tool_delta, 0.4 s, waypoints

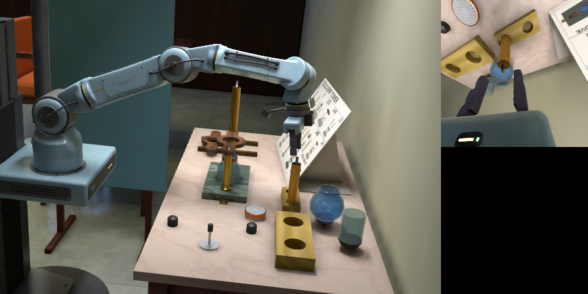R 250 512 1449, 12 99 -4, 33 0 94, 47. Camera 702, 3 35 94, 100 -7 0

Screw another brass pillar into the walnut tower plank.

R499491566499501500500
